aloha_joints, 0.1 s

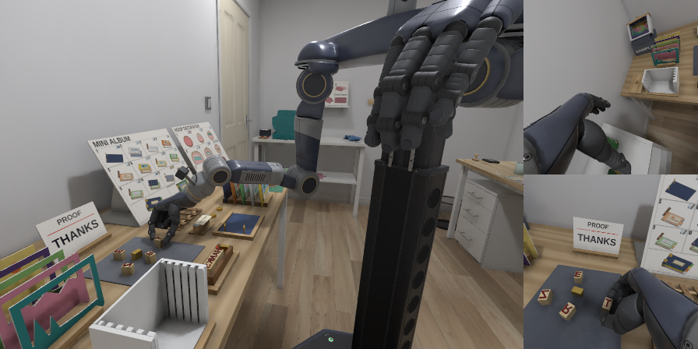R joints 46 8 -41 94 -12 -57 67, 538 -292 28, 41 26 -88, 54 -84 0, 18, tips 15 24 124, 15 70 125, 7 44 74, -10 40 66, -22 39 60. L joints 74 90 -52 123 83 -97 46, 395 262 359, 0 0 -100, -100 0 0, 96, tips 15 12 123, 21 -106 124, 4 -106 125, -13 -107 122, -28 -104 102. Torso joints 633. Base. Camera 666 400 384, -53 -81 -26, -84 55 2
[1.291, 1.563, -0.912, 2.154, 1.444, -1.693, 0.795, 1.00, 0.015, 0.012, 0.123, 0.021, -0.106, 0.124, 0.004, -0.106, 0.125, -0.013, -0.107, 0.122, -0.028, -0.104, 0.102, 0.803, 0.133, -0.717, 1.635, -0.213, -0.991, 1.163, 0.19, 0.015, 0.024, 0.124, 0.015, 0.070, 0.125, 0.007, 0.044, 0.074, -0.010, 0.040, 0.066, -0.022, 0.039, 0.060, 0.633, 0.000, 0.000, 0.000]

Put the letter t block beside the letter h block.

[1.290, 1.563, -0.911, 2.154, 1.445, -1.693, 0.795, 1.00, 0.015, 0.012, 0.123, 0.021, -0.106, 0.124, 0.004, -0.106, 0.125, -0.013, -0.107, 0.122, -0.028, -0.104, 0.102, 0.803, 0.133, -0.717, 1.636, -0.213, -0.992, 1.163, 0.13, 0.015, 0.028, 0.124, 0.015, 0.066, 0.125, 0.007, 0.044, 0.074, -0.010, 0.040, 0.066, -0.021, 0.039, 0.060, 0.633, 0.000, 0.000, 0.000]
